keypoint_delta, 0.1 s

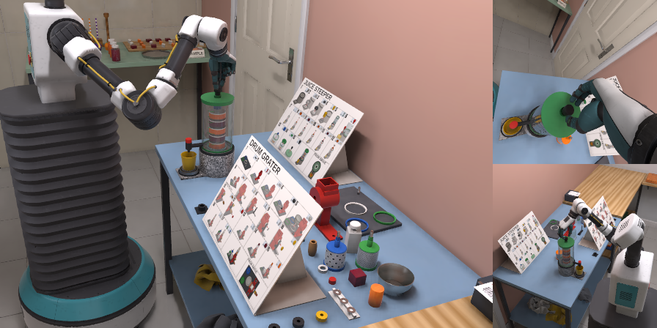R -77 496 1572, 0 100 0, 24 0 97, 28, tips 15 25 124, 23 69 125, 6 68 125, -10 40 66, -22 39 60. Base. Camera 822, 2 45 89, 100 -4 0

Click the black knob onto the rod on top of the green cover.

R500506500501501504499501496t501500500i500500500m500500500r500501500l500500500 B500500500
